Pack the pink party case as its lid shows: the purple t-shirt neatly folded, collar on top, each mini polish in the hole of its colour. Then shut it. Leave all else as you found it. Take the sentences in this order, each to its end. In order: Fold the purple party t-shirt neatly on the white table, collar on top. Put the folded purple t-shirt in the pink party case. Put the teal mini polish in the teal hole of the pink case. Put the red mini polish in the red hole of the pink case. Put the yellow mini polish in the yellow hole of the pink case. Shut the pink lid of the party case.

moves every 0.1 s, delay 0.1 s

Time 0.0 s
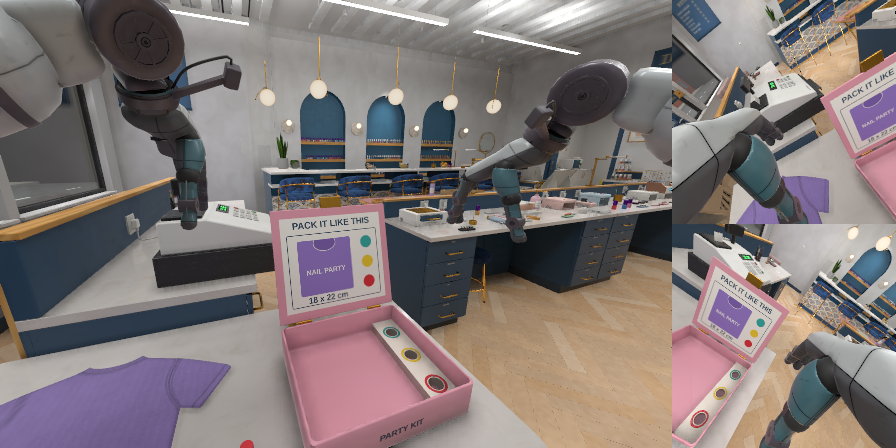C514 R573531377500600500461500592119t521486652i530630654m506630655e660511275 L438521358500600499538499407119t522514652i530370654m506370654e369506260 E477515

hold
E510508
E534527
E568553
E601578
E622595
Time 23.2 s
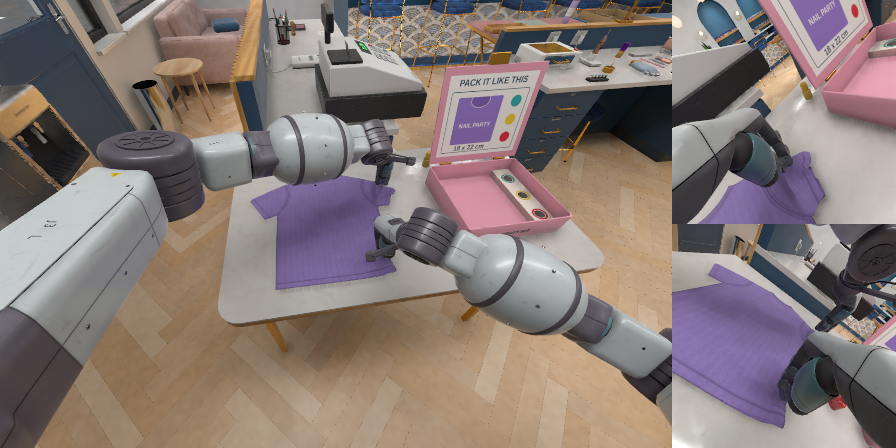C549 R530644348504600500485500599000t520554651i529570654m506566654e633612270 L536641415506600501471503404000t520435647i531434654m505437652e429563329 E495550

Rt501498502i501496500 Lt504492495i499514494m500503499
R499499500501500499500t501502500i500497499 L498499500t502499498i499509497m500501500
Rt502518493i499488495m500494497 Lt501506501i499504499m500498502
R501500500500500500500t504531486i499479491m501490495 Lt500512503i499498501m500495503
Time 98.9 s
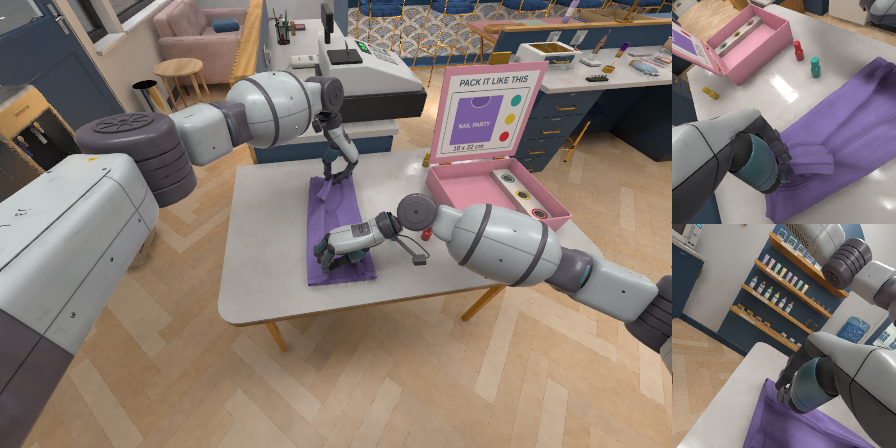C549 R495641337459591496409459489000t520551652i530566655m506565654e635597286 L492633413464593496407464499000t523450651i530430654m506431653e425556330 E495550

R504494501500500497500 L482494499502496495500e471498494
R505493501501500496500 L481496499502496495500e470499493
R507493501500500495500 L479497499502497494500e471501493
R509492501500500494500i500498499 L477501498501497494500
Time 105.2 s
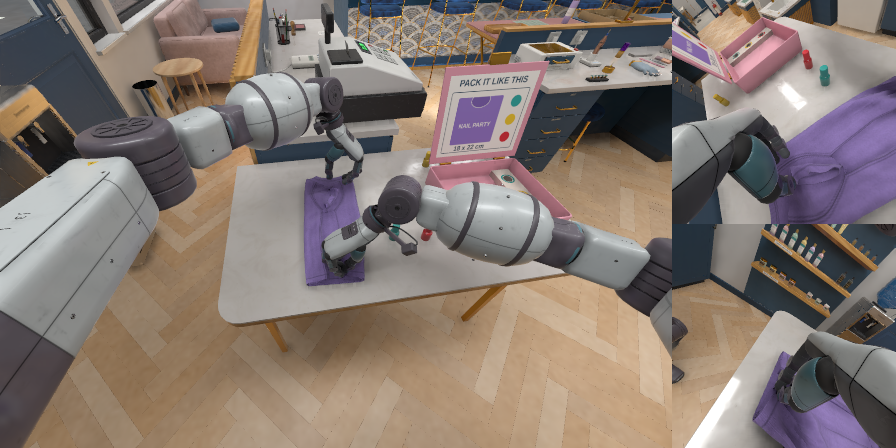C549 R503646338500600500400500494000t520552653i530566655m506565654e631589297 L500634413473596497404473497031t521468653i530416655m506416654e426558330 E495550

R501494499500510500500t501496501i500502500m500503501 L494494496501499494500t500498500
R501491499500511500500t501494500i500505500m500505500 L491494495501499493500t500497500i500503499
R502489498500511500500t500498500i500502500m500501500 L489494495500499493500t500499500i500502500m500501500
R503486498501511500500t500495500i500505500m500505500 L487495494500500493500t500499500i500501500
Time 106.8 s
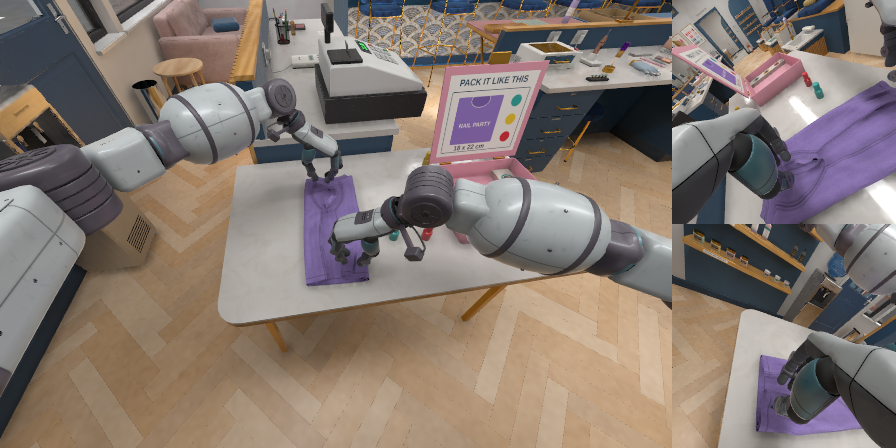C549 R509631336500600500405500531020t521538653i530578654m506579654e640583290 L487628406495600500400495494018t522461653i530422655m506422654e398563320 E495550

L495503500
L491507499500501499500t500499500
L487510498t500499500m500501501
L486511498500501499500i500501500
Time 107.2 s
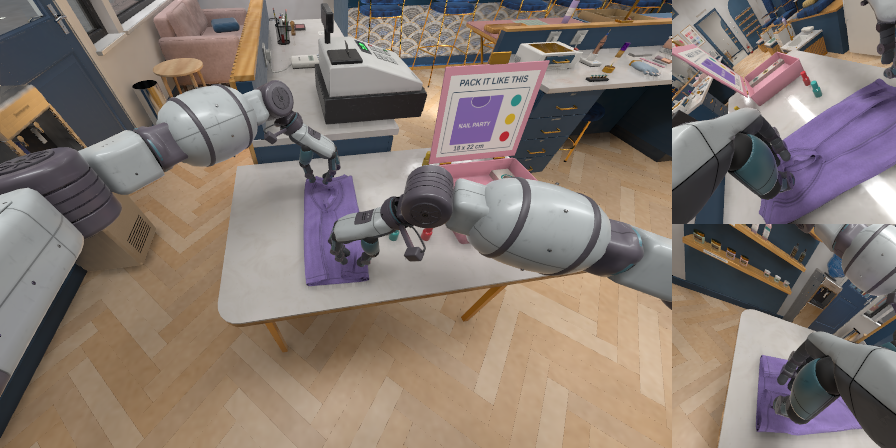C549 R509631336500600500405500531020t521538653i530578654m506579654e640583290 L484630406496600500400496495019t522461653i530422654m506422654e396565318 E495550

L487511498500501499500t500497499m500499500
L488512498500501498500t500499500m500501500
L490512498i500501500
L491513499500501498500i500501500m500502500
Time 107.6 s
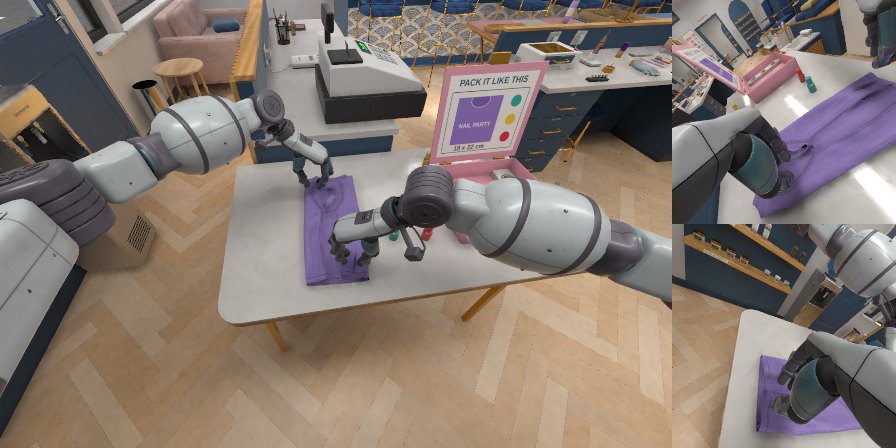C549 R509631336500600500405500531020t521538653i530578654m506579654e640583290 L479635405498600500400498496017t522460653i530423654m506422655e393568316 E495550

L494513499t500498500i500502500
L496513500500501499500t500499500i500501500m500501500e500505498
L501513500500502499500e504504500
L505514500t500501500
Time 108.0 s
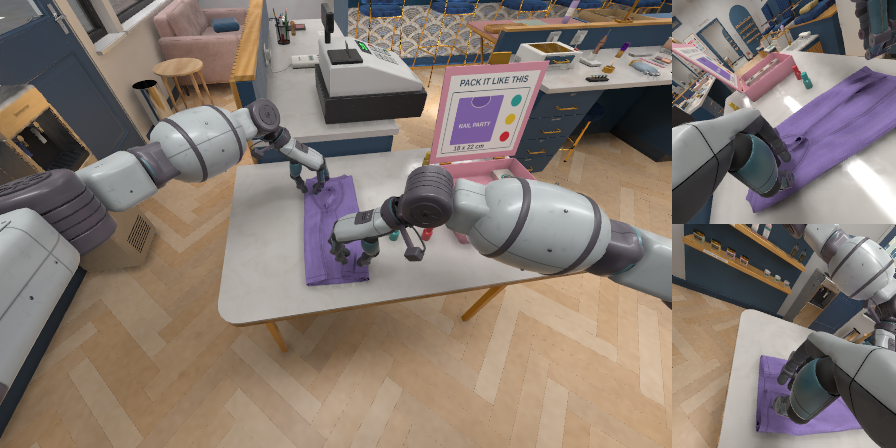C549 R509631336500600500405500531020t521538653i530578654m506579654e640583291 L477640405500600500400500498014t522459653i530425654m506424655e394571315 E495550

L509513500500502500500
L511511501500502500500
L514506501500502500500
L515503501
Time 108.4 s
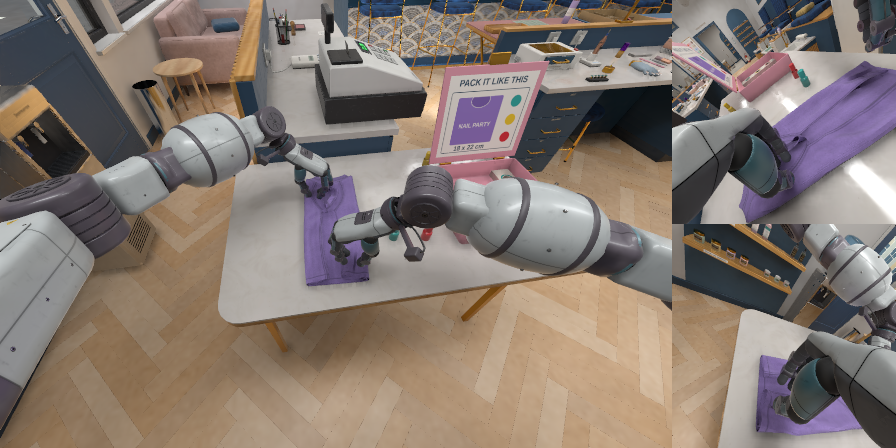C549 R509631336500600500405500531020t521538653i530578654m506579654e640583290 L481645405500600500400500500015t522460653i530425654m506424655e398574317 E495550

L518500502
L520500502
L522501502
L522501503e515497507
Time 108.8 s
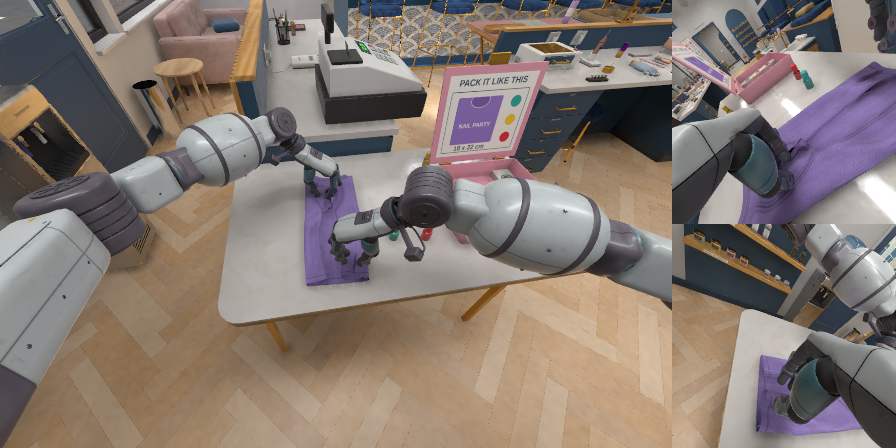C549 R509631336500600500405500531020t521538653i530578654m506579654e640583291 L491646406500600500400500501015t522460653i530425654m506424655e404574319 E495550

L522500503
L522499503
L523500502
L522500503
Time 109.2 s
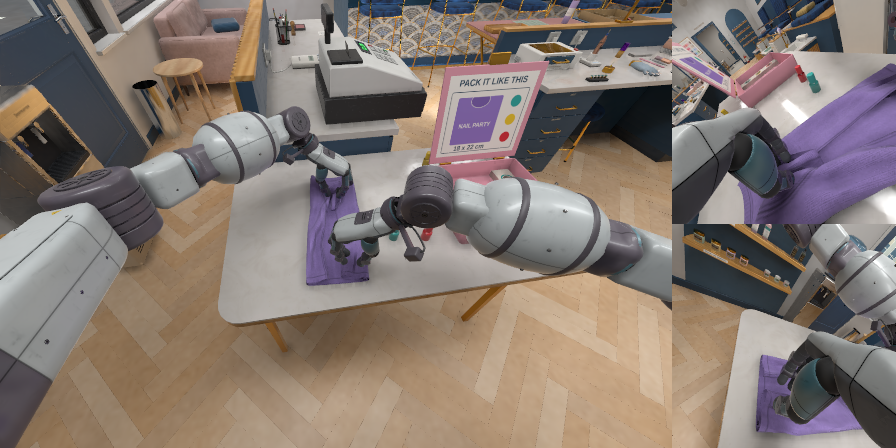C549 R509631336500600500405500531020t521538653i530578654m506579654e640583291 L498645407500600499400500501015t522460653i530425654m506424655e410574322 E495550

L521500502
L518500501i500499500
L512500500501499500500
L506499499501498500500t500501500m500499500
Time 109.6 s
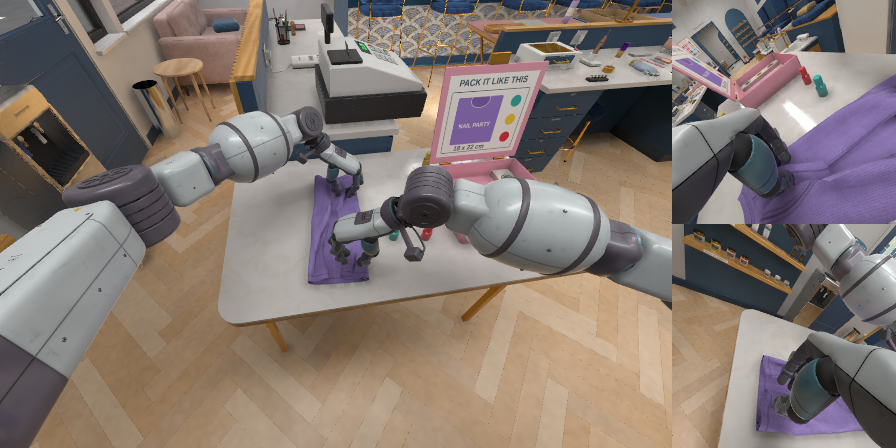C549 R509631336500600500405500531020t521538653i530578654m506579654e640583290 L506645408500600500400500500015t522460653i530424654m506424655e415574323 E495550

L502497497500497500500i500499500
L500494496500495500500t500502500i500498500m500498500
L500490495500494500500e486492498
L499488494500494500500e484490498
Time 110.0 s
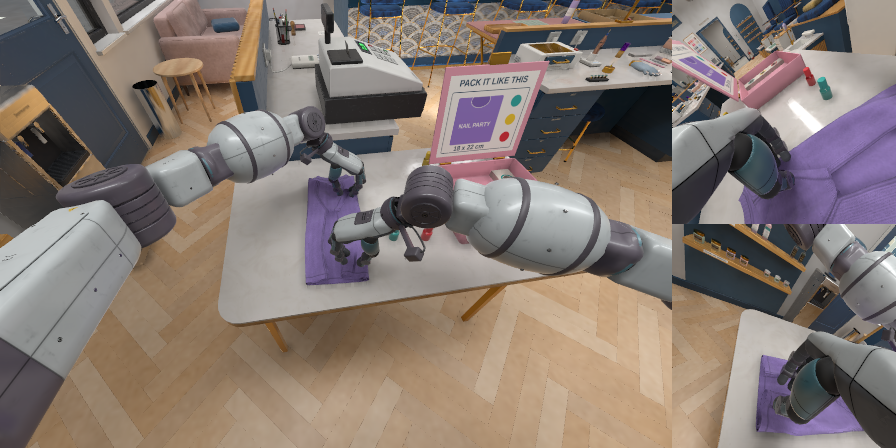C549 R509631336500600500405500531020t521538653i530578654m506579654e640583290 L506643406500600500400500494019t522462653i530422654m506422655e412573322 E495550

L499485493500495499500t500501500i500499500m500499500
L498485492500495500500t500502500i500499500m500498500
L498484493500496500500i500499500
L497483493500496500500i500499500
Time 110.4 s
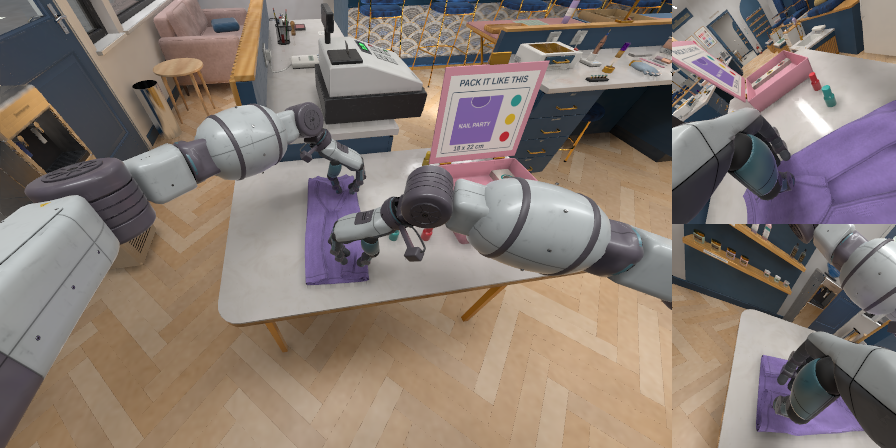C549 R509631336500600500405500531020t521538653i530578654m506579654e640583290 L506637404500600500401500487022t521463653i530421654m506420655e406569321 E495550

L496484493500496499500t500501500i500499500
L496484492500496499500t500501500i500498500m500499500
L495486493499497500500
L495487494499497500500i500499500e489489498
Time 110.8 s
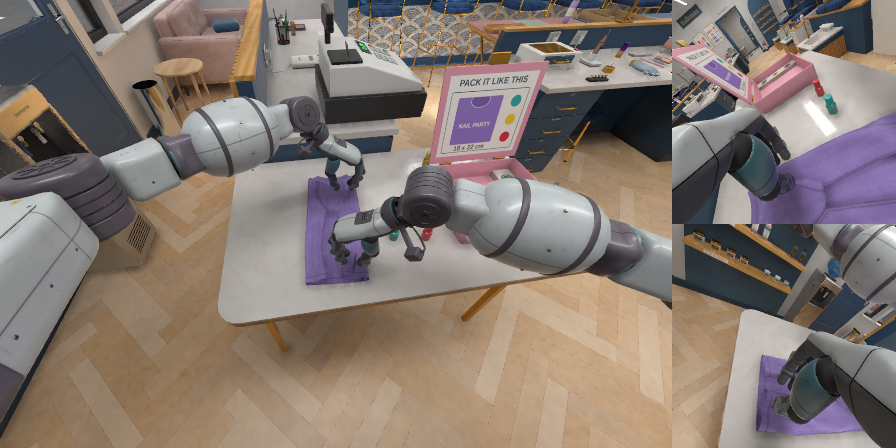C549 R509631336500600500405500531020t521538653i530578654m506579654e640583291 L504630400500600500402500481024t521464653i530419655m506419655e400566320 E495550

L497492496
L499497498
hold
R500500500
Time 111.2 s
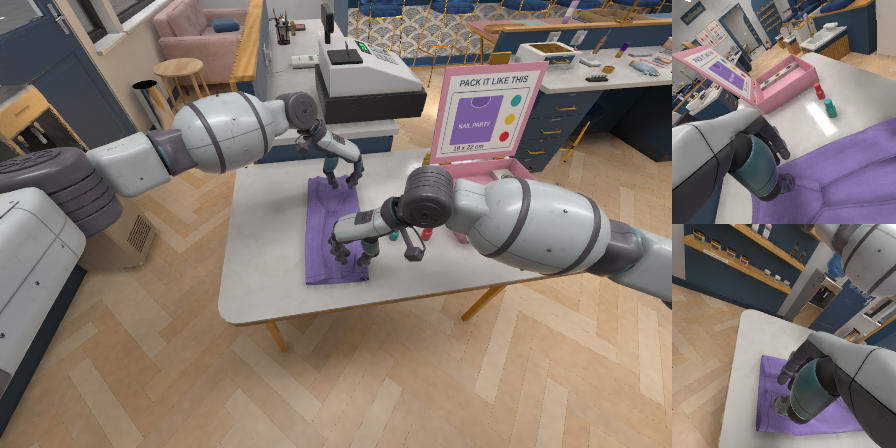C549 R509631336500600500405500531020t521538653i530578654m506579654e640583291 L503628400500600500402500480025t521464653i530419655m506419655e398564320 E495550

hold
R501500500500501500500t500499500i500501500 L497499499500499500500t500501500
R502500500500503501500 L493497496500498500500
R503500500500505501500t500498500i500502500m500501500 L488495494500496499500t500502500i500499500m500499500
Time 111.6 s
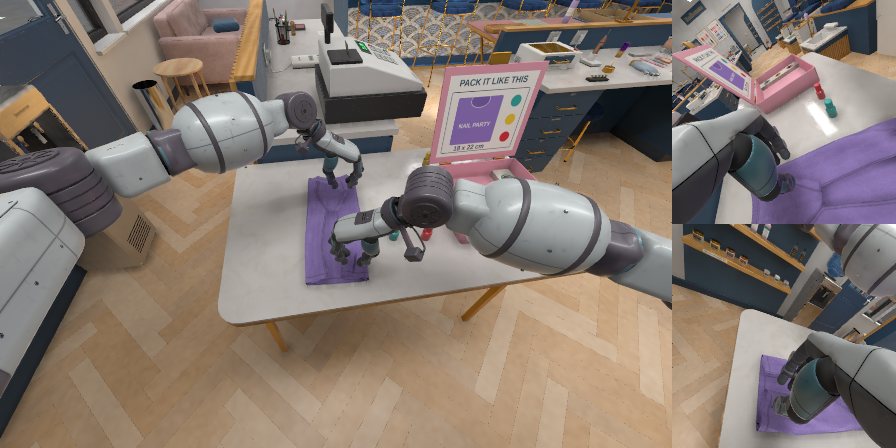C549 R509631336500600500406500533021t521537653i530579654m506579654e641583290 L502628399500600500402500479025t521465653i530419655m506419655e397564319 E495550

R503500500500505501500 L486494492500495499500t500501500
R503499501500505501500t500498500i500502500m500502500 L484494491500494498500t500502500i500498500m500498500
R503500501500506501500e504497497 L484493490500494498500
R503500501499507501500t500498500i500502500m500503500 L483494489500493498500i500498500m500498500
